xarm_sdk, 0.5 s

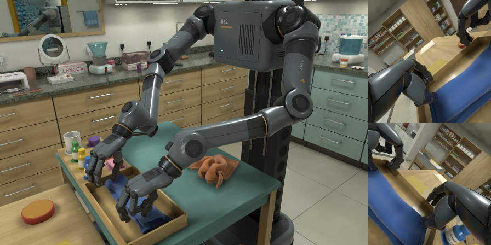R 729 44 64, 25 7 -96, 93 24 26, 40, tips 17 18 123, 26 75 125, 6 75 125, -13 40 67. L 728 227 58, 25 -6 -97, -95 16 -26, 31, tips 17 -23 123, 26 -71 124, 6 -70 124, -13 -41 66. Base. Camera 969 755 544, -56 -73 -39, -79 61 -2
right.set_servo_cartesian([728.9, 43.9, 64.3, 164.7, -0.2, 104.4])
right.set_gripper_position(357)
right.move_thumb(17.0, 18.2, 123.3)
right.move_index(26.1, 75.0, 124.9)
right.move_middle(5.6, 75.1, 124.7)
right.move_ring(-13.1, 40.3, 66.6)
left.set_servo_cartesian([728.3, 227.1, 58.5, -165.0, -0.9, -99.6])
left.set_gripper_position(274)
left.move_thumb(17.3, -23.1, 123.2)
left.move_index(25.7, -70.6, 124.4)
left.move_middle(5.6, -70.5, 124.4)
left.move_ring(-13.2, -40.7, 66.2)
base.move(0.0, 0.0, 0.0)

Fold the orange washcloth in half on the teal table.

right.set_servo_cartesian([651.5, 39.7, 111.3, 167.8, 1.5, 121.7])
right.set_gripper_position(361)
right.move_thumb(17.0, 17.9, 123.7)
right.move_index(26.2, 75.5, 124.7)
right.move_ring(-13.4, 40.1, 65.9)
left.set_servo_cartesian([654.8, 219.3, 107.8, -167.4, -1.2, -94.4])
left.set_gripper_position(272)
left.move_thumb(17.2, -23.4, 123.2)
left.move_index(25.8, -71.3, 124.3)
left.move_middle(5.6, -71.2, 124.2)
left.move_ring(-13.5, -40.6, 66.0)
